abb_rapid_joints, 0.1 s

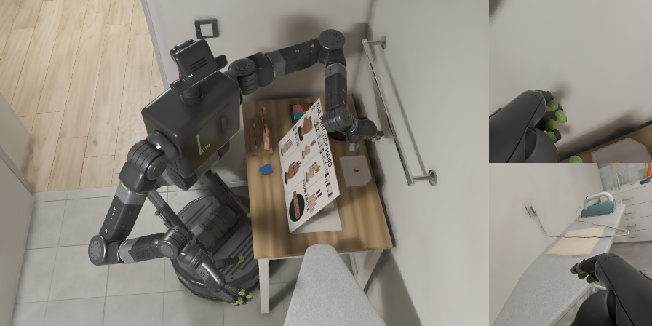R joints -1 47 14 137 -141 61 -93, 448 -283 294, 56 64 -52, 78 -62 8, 96, tips 15 -12 123, 21 106 124, 4 106 125, -13 107 122, -28 104 102. L joints 97 66 -101 121 47 -102 106, 439 387 217, 2 16 -99, -58 -81 -14, 30, tips 16 -16 107, 16 -78 107, 6 -43 74, -10 -40 66, -22 -39 59. Torso joints 287. Base. Camera 794 -599 1525, -40 41 -82, 76 65 -5
T_ROB_R: MoveAbsJ [-0.8,47.1,14.3,137.2,-141.3,60.9,-93.2], vmax, fine, tool0;
T_ROB_R: g_MoveTo 96.0;
T_ROB_R: Set_thumb [15.0,-12.0,123.1];
T_ROB_R: Set_index [21.1,105.6,124.2];
T_ROB_R: Set_middle [4.0,106.3,125.3];
T_ROB_R: Set_ring [-12.5,106.7,121.6];
T_ROB_R: Set_little [-28.1,104.4,102.2];
T_ROB_L: MoveAbsJ [97.0,66.0,-101.0,120.8,46.7,-101.8,106.0], vmax, fine, tool0;
T_ROB_L: g_MoveTo 30.0;
T_ROB_L: Set_thumb [15.6,-15.8,106.9];
T_ROB_L: Set_index [15.9,-78.2,107.2];
T_ROB_L: Set_middle [6.1,-43.4,74.1];
T_ROB_L: Set_ring [-10.2,-39.8,65.9];
T_ROB_L: Set_little [-21.7,-39.5,59.3];
Set_torso [286.9];
Set_base [0.0,0.0,0.0];

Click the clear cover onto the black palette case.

T_ROB_L: MoveAbsJ [94.9,65.3,-99.8,118.6,50.3,-105.6,114.0], vmax, fine, tool0;
T_ROB_L: Set_thumb [15.5,-15.6,106.7];
T_ROB_L: Set_index [15.8,-78.3,107.1];
T_ROB_L: Set_middle [6.1,-43.4,73.6];
T_ROB_L: Set_ring [-10.2,-39.7,65.9];
T_ROB_L: Set_little [-21.4,-39.5,59.3];
Set_base [0.0,-0.2,0.0];
